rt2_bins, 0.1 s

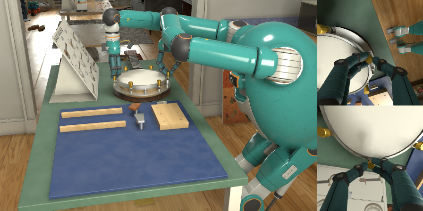R 645 -140 88, 0 0 -100, -26 96 0, 8, tips 0 -13 145, 12 11 145, -12 12 146. L 411 -156 87, 0 1 -100, -92 40 0, 7, tips 0 13 145, 12 -12 146, -12 -11 146. Base. Camera 601 1279 568, -9 -91 -41, -99 10 0

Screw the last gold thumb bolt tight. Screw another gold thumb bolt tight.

0 128 128 128 128 128 89 255 128 124 129 128 130 129 128 131 129 128 128 128 128 128 89 255 128 132 129 128 126 129 128 126 129 128 128 128
